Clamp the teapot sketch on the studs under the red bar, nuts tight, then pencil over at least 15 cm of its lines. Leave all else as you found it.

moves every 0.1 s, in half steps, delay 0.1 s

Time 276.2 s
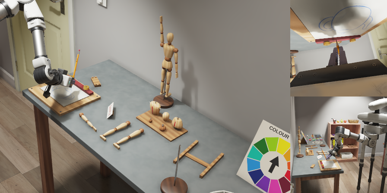C533 R429749652537557574410500545006e379659671

R498532507
R498522504
R499514501
R500508500
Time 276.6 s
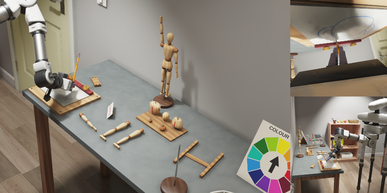C533 R428756653537557574410500545006e380663671

R500504500
hold
hold
R500502492
R499502484
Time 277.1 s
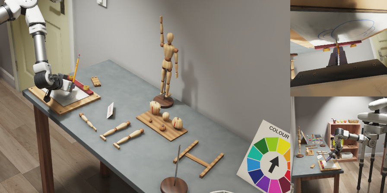C533 R428756653537556574410500544006e381663671

R498502480
R497504481
R494504481
R493504480
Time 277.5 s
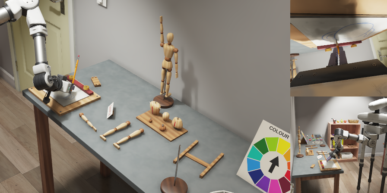C533 R428756650537556574410500544006e383664669

R491504481
R490504482
R488504484
R487504485
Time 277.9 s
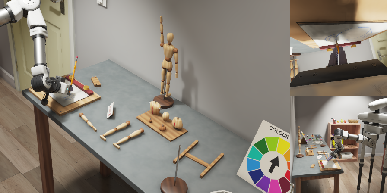C533 R427756647537556574410500544006e384665668

R487504485
R485504486
R484504488
R482504489
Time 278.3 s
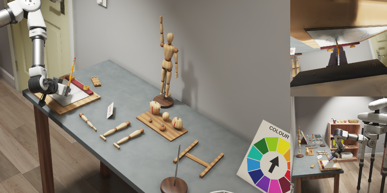C533 R424756644537556574410501545006e385666667

R481504490
R481504490
R481504493
R479504495
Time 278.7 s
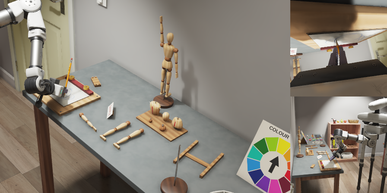C533 R421756642537556574411501545006e385666666

R479504497
R480504499
R480504502
R481502506
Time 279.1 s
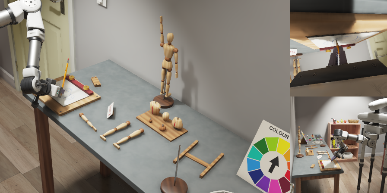C533 R417756641538556574411501545006e385666667

R488490513
R497478524
R506480548
R510492571
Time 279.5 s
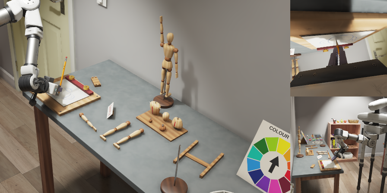C533 R416753645537557574411500545006e380662670

R514498584e444482548
R511502581e437504559
R508508560e454514544
R504516534e479516521
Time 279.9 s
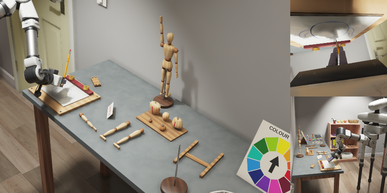C533 R418753661536557574410500544006e369661680

R504518513
R501514504
hold
hold
